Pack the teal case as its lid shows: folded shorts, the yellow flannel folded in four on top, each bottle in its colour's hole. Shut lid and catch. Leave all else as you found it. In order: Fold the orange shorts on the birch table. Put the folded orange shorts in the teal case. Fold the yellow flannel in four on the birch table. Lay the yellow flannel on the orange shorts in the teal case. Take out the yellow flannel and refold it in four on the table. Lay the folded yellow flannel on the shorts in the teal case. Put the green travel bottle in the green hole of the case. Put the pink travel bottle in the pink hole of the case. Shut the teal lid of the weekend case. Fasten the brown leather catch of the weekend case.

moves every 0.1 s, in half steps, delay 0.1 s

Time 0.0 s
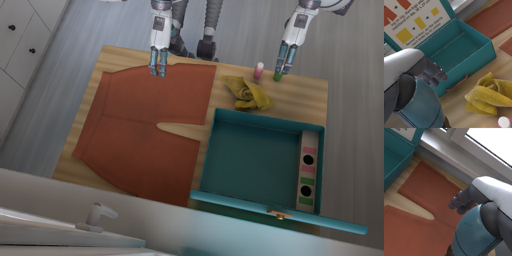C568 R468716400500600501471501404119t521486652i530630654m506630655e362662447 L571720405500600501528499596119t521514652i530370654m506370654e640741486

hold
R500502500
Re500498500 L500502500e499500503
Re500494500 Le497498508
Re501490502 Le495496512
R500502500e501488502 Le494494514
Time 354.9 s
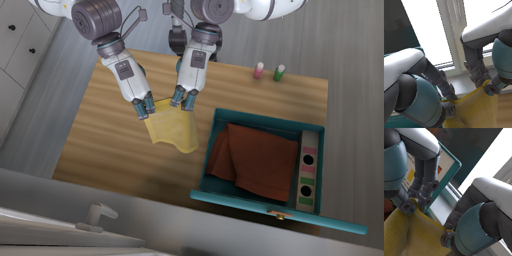C568 R462680335510599493536490407000t521551651i525572655m505569653e364622443 L483679339469594486498514599000t524446651i534431654m505434652e602644428

hold
hold
hold
hold
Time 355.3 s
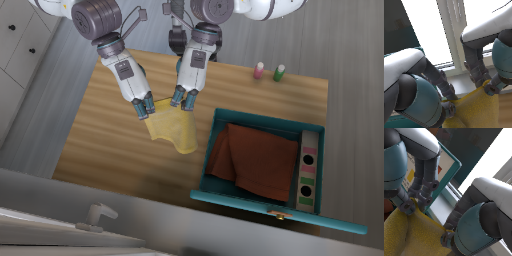C568 R462680335510599493536490407000t521551651i525572655m505569653e364622443 L483679339469594486498514599000t524446651i534431654m505434652e602644428

hold
hold
hold
hold
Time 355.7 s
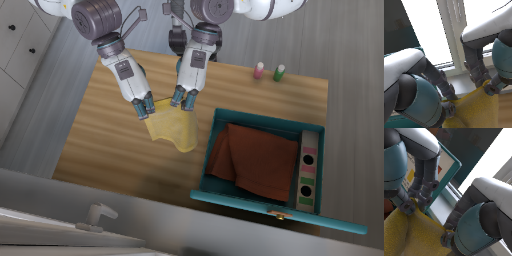C568 R462680335510599493536490407000t521551651i525572655m505569653e364622443 L483679339469594486498514599000t524446651i534431654m505434652e602644428

hold
hold
hold
hold
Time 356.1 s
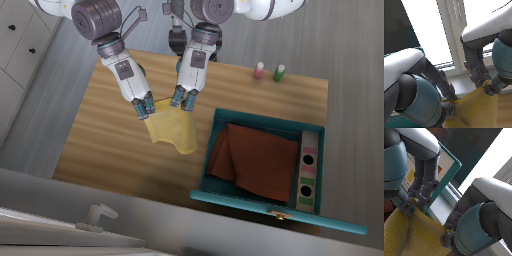C568 R462680335510599493536490407000t521551651i525572655m505569653e364622443 L483679339469594486498514599000t524446651i534431654m505434652e602644428

hold
hold
hold
hold
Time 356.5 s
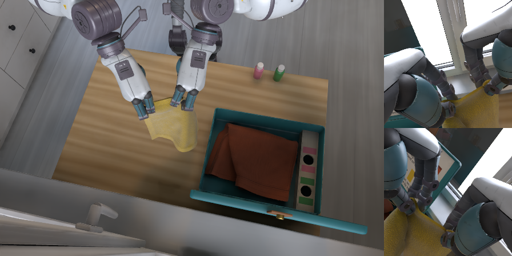C568 R462680335510599493536490407000t521551651i525572655m505569653e364622443 L483679339469594486498514599000t524446651i534431654m505434652e602644428

hold
hold
hold
hold
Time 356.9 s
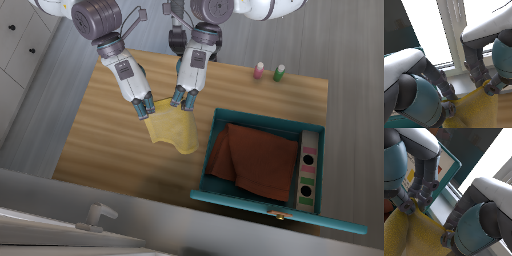C568 R462680335510599493536490407000t521551651i525572655m505569653e364622443 L483679339469594486498514599000t524446651i534431654m505434652e602644428

hold
hold
hold
hold
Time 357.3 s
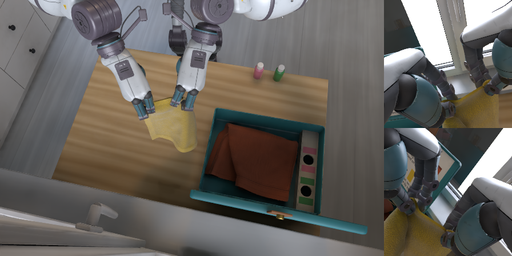C568 R462680335510599493536490407000t521551651i525572655m505569653e364622443 L483679339469594486498514599000t524446651i534431654m505434652e602644428

hold
hold
hold
hold
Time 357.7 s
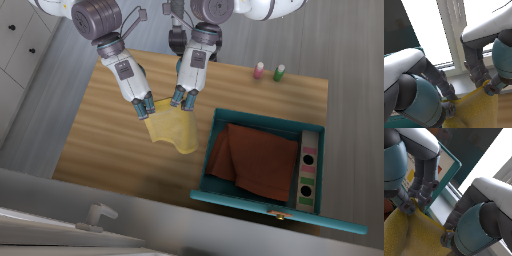C568 R462680335510599493536490407000t521551651i525572655m505569653e364622443 L483679339469594486498514599000t524446651i534431654m505434652e602644428

hold
hold
hold
hold
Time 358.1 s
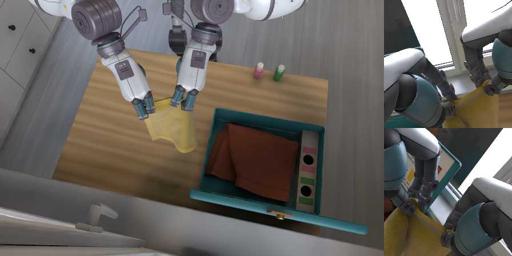C568 R462680335510599493536490407000t521551651i525572655m505569653e364622443 L483679339469594486498514599000t524446651i534431654m505434652e602644428

hold
hold
hold
hold
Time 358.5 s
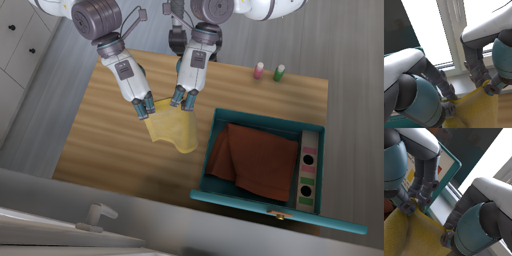C568 R462680335510599493536490407000t521551651i525572655m505569653e364622443 L483679339469594486498514599000t524446651i534431654m505434652e602644428

hold
hold
hold
hold
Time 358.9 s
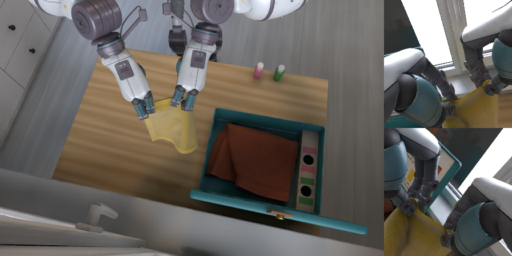C568 R462680335510599493536490407000t521551651i525572655m505569653e364622443 L483679339469594486498514599000t524446651i534431654m505434652e602644428

hold
hold
hold
hold
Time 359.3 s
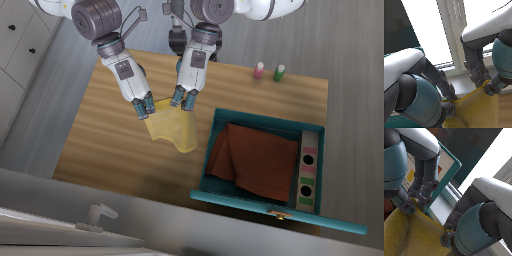C568 R462680335510599493536490407000t521551651i525572655m505569653e364622443 L483679339469594486498514599000t524446651i534430654m505434652e602644428

hold
hold
hold
hold
